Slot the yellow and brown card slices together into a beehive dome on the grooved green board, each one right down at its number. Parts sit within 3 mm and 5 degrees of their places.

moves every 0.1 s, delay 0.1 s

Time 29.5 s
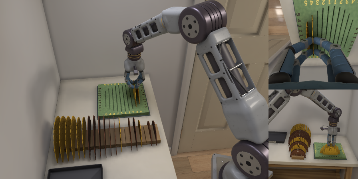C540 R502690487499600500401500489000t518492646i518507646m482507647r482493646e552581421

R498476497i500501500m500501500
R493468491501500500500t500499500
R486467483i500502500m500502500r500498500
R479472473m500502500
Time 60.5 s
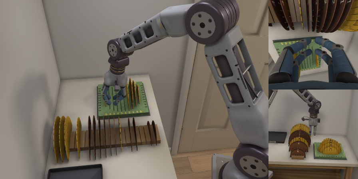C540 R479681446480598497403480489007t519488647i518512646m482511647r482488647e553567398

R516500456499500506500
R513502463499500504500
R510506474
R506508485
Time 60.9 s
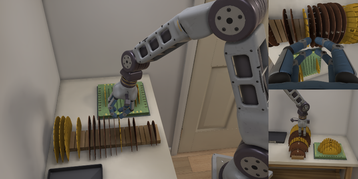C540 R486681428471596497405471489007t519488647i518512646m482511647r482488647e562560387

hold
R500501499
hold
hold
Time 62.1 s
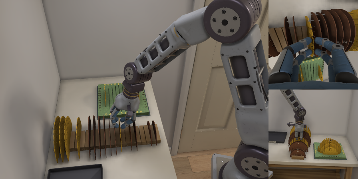C540 R487690423471596496405471489007t519488647i518512646m482511647r482488647e559561388

Ri500500501m500501500
hold
R500501500
hold
Rt500502500i500499500m500499500r500502500
Rt500505500i500495500m500495500r500505500
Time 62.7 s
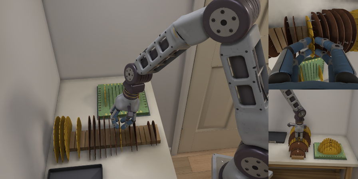C540 R488690423471596496405471489006t519488647i518511647m482511647r482488647e559562389

hold
Rt500505500i500495500m500495500r500505500
Rt500502499i500497499m500497499r500503499
Rt500506496i500491495m500491495r500509495
Rt500510494i500484491m500485491r500515492
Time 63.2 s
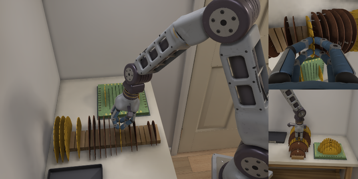C540 R487690423471596496405471489000t519492647i518508647m482508647r482492647e559562389

Rt500511494i500484491m500484491r500516491
Rt500510495i500485492r500515492
Rm500485493r500515493
R499499500500500499500r500514493
R498497499501500493500
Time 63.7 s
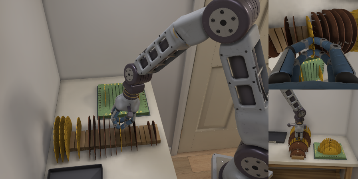C540 R487690423471596496405471489000t519493646i518506646m482507646r482493646e559562389

R497495499502499485500
R497495500502500481500
R497494501503500481500
R498489501502500488500
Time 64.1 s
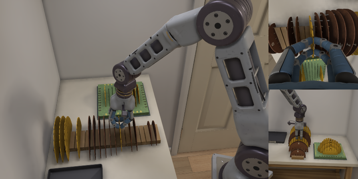C540 R487689423489599498401489488000t519493646i518506646m482506646r482493646e554564388

R500484500
R501488500
hold
hold
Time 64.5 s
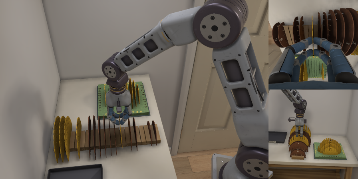C540 R487684423500600500401500488000t519493646i518506645m482506646r482493646e553564387

hold
R499497511
R497493523
R496494536
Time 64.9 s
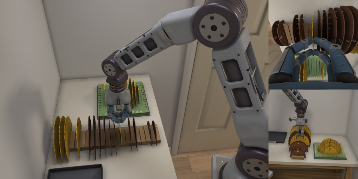C540 R487683427500600500401500488000t519493646i518506645m482506646r482493646e552564388

R495495545499500500500
R494497550498500499500
R493497551
R492499551499500500500
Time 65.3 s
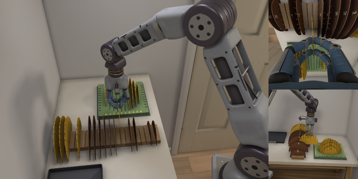C540 R484681446501600498401500488000t519493646i518506645m482506646r482493646e549569397

R490499551498500500500
R487500550
R483500548499500500500
R479501544499500500500
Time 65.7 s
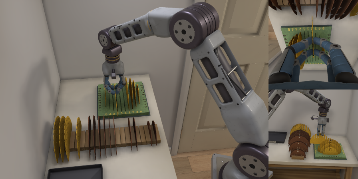C540 R479680467501600495401500488000t519493646i518506645m482506646r482493646e543579410

R477505539499500500500
R481509529
R487511519i500487494r500515493
R494507509
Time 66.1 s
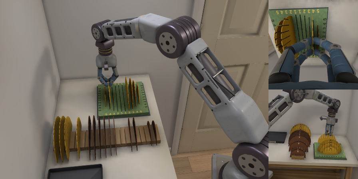C540 R471683482501600493401501488000t519493646i518506645m482506646r482493646e536594422

hold
hold
hold
R499503500
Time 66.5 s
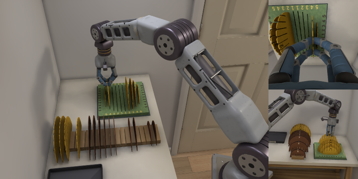C540 R470684483501600494401500488000t519493646i518506645m482506646r482493646e534597423

R499506501
R499509501
R499509501
R500507502
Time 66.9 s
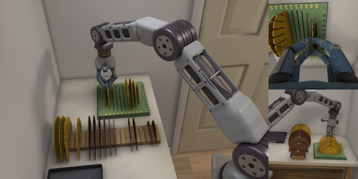C540 R470687484501600494401500488000t519493646i518506645m482506646r482493646e534598424

R500505504
R501506502502500501500
R502508498504500501500
R503507495504500500500
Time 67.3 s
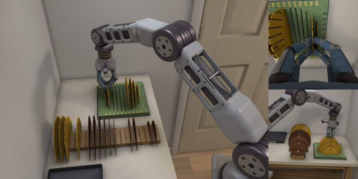C540 R470689484500600496401500488000t519493646i518506645m482506646r482493646e534599425

R502506495504500500500
hold
hold
hold
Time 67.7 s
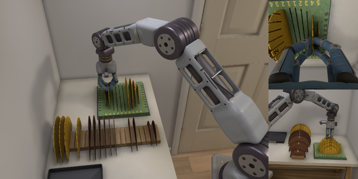C540 R471691483500600500401500488000t519493646i518506646m482506646r482493646e534595422

Rt500508497i500490496m500490496r500512495
Rt500503499i500497499m500496499r500504499
R500500500t500499500i500501500m500501500r500499500
hold
Ri500501500
Rt500500499m500501500r500500499
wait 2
R500498499i500500499
R499487499
R498475496
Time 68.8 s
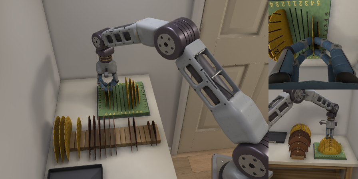C540 R471690483500600500401500488001t519491645i518508646m482508646r482491646e534595422

R494470486
R489473474t500499501i500501501m500501500r500499501
R485482462i500502501
R481492454t500498501m500502500r500498501
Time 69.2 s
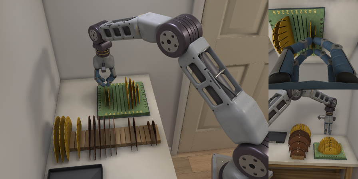C540 R468679477500600500401500488001t519491645i518508645m482509646r482491646e535590417

R480499450i500502501
R480500449
R480500450
R479500450
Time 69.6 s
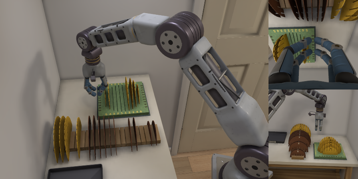C540 R460677456500600500401500488005t519489646i518510646m482510646r482489647e533584406

R479500450
R479500450
R481500452
R482502455
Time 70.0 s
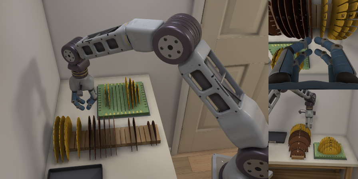C540 R451677435500600500401500488005t519489646i518510647m482510646r482489647e530582395

R486506466
R490510477
R495507489
R499502496
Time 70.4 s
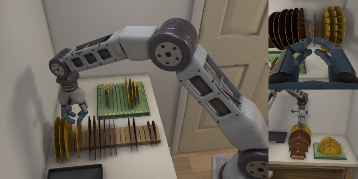C540 R445680419500600500401500488005t519489646i518510647m482510646r482489647e527582389

hold
R500500500
R500502500
R501508500
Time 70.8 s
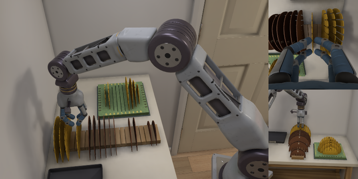C540 R445680418500600500401500488005t519489646i518510647m482510646r482489647e526582388

R502514499
R502515499
R500512500
R500507500
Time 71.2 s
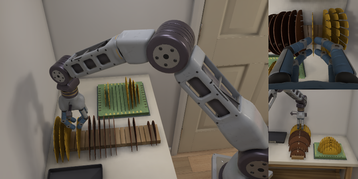C540 R445685418500600500401500488005t519489646i518510647m482510646r482489647e525583389

hold
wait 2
Rt500501500i500498500r500502500
Rt500505500i500495500m500496500r500505500
hold
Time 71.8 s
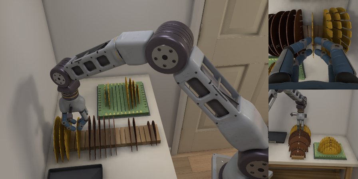C540 R445687418500600500401500488004t519490646i518510647m482510646r482490647e525584389

Rt500505500i500495500r500505500
Rt500501500i500498499m500501500r500501499
Rt500504497i500492496m500494497r500507496
R500501500t500508495i500486493m500488494r500513493
Rt500511494i500482491m500483492r500517492
